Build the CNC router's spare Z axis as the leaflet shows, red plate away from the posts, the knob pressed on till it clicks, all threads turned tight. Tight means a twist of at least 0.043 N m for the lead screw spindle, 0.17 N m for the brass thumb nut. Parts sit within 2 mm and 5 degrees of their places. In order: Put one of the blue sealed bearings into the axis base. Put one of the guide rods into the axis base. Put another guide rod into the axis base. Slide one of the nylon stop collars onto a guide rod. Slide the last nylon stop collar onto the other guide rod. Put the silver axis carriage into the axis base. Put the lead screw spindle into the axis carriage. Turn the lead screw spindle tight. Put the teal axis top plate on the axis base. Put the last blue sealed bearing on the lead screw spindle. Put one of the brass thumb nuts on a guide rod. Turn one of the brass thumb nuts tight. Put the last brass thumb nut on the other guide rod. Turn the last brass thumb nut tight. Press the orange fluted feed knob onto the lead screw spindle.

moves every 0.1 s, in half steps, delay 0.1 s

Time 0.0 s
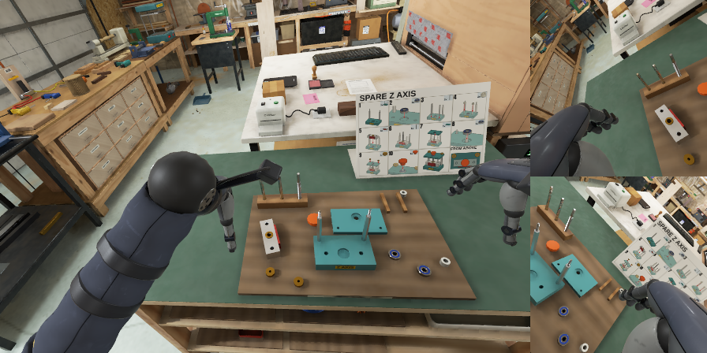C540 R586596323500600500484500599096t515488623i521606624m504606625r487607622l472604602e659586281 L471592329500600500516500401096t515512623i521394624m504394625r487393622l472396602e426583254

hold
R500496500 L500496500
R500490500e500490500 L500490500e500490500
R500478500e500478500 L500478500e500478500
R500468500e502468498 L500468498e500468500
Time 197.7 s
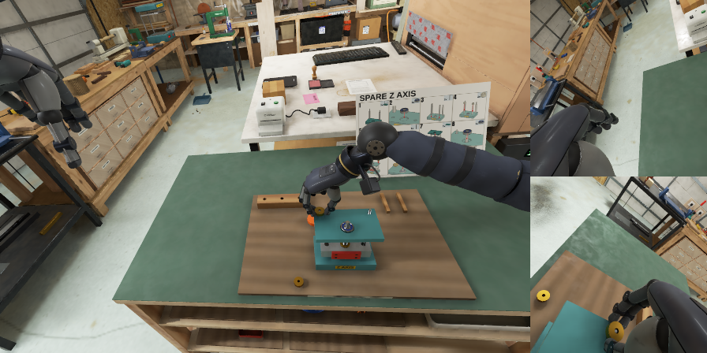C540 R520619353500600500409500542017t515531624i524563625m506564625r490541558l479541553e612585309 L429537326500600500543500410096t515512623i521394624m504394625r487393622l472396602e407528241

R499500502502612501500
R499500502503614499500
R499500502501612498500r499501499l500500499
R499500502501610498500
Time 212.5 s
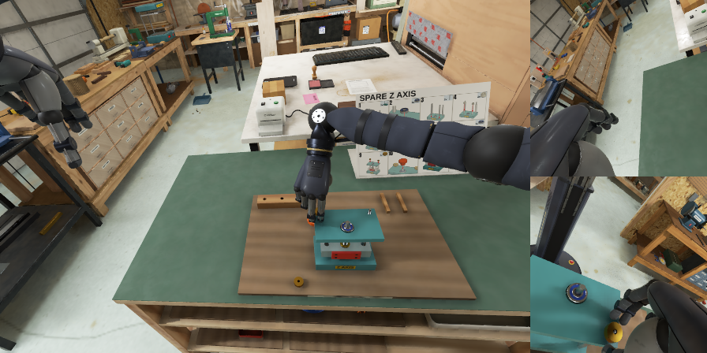C540 R520619354499600500475500403032t515523624i524570626m506571626r490541566l479539559e582567329 L429537327500600500543500410096t515512623i521394624m504394625r487393622l472396602e407528241

R502500501501474498500
hold
hold
hold
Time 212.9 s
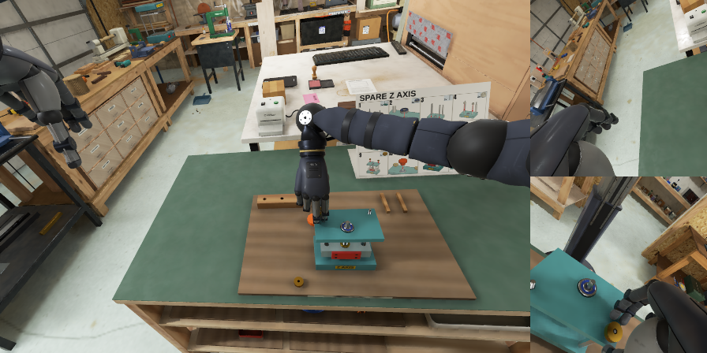C540 R520619354500600501486501401032t515523624i524570626m506571626r490541566l479539559e579566330 L430537326500600500543500410096t515512623i521394624m504394625r487393622l472396602e407528241

hold
R501500498498502499500t500504500i500494500m500495500
Rt500505500i500493500
Ri500493499m500494500
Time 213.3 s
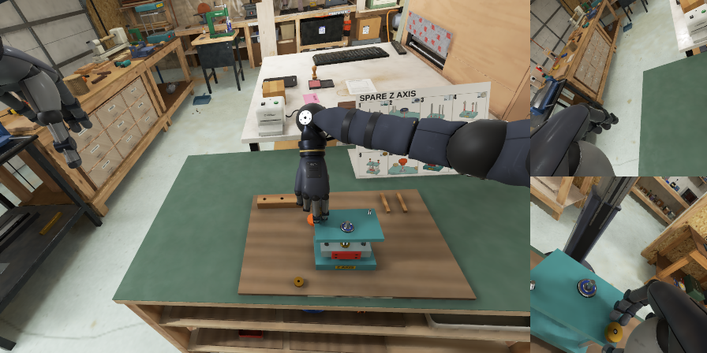C540 R520619354500600500486500401025t515526624i524566626m506567626r490541566l479539559e579566330 L429537326500600500543500410096t515512623i521394624m504394625r487393622l472396602e407528241

Rt500504500i500493499m500494500
Rt500504500i500493500m500494500
R500500500500504500500t500499500i500499500m500494500
R502500501500522500500t500503499i499498499m500498499
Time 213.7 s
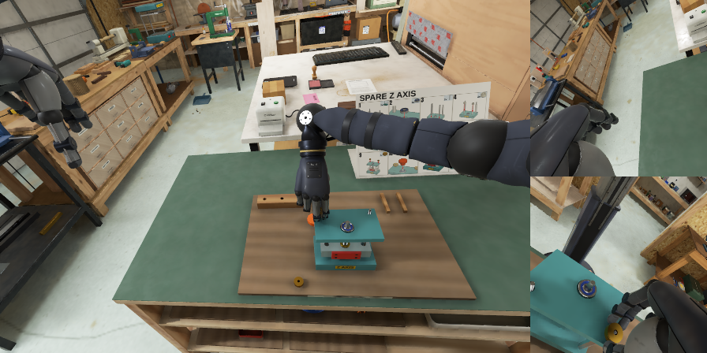C540 R520619353500600500485500401019t515528625i524562626m506562626r490541566l479539559e579566330 L429537326500600500543500410096t515512623i521394624m504394625r487393622l472396602e407528241

R502500501500546500500t501508498i499496498m500498498r500500498l500500498
R502502501500570500500t501513497i499494498m500496497r500500497
R502500501500590500500t502510498i499495499m500496498l501500497
R502500501500602500500i499495498r500500497
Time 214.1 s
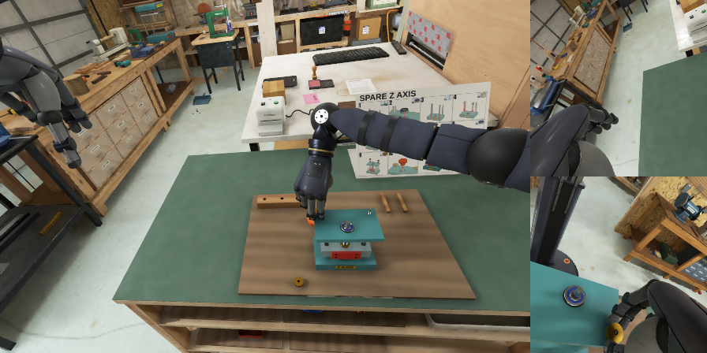C540 R520619354501600500440500420017t514530624i524562626m506563625r490541564l479539557e592572326 L429537327500600500543500410096t515512623i521394624m504394625r487393622l472396602e407528241

R502500501502608501500t502510497i499494498m500494498r500500497l501501497
R503500499502612501500r500500497
R503500499502612501500r500500497l500500498
R501500498500608500500r500500497l500500498e545540444
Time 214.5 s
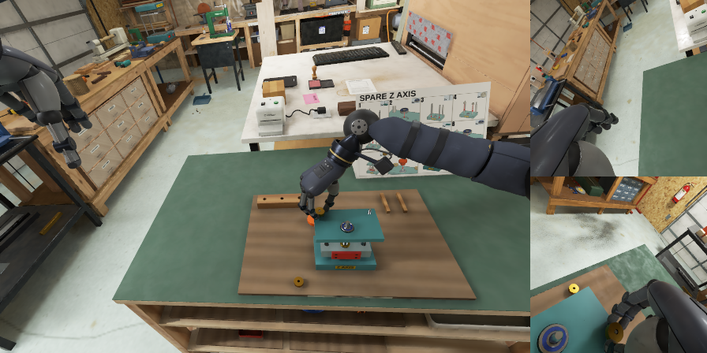C540 R520619353501600500401501489017t514530624i524562625m506563626r490540560l479540554e609578317 L429537326500600500543500410096t515512623i521394624m504394625r487393622l472396602e407528241

R501500498500608500500e517552438
R501500498502610501500t503509498r500501497l500501498
R501500498503610499500
R501500498503612499500
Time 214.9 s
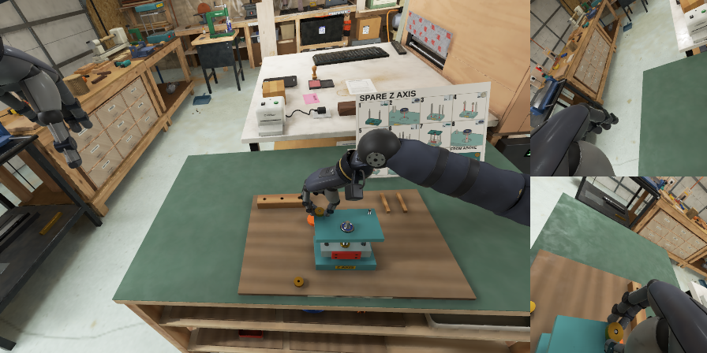C540 R520619353500600499423501564017t515530624i525562626m506563626r491541557l479540552e609589305 L429537326500600500543500410096t515512623i521394624m504394625r487393622l472396602e407528241

R499500497501614498500i498493498r499501499l500501499
R499500497501612498500
R499500497501606498500
R499500497501592496500e408514483
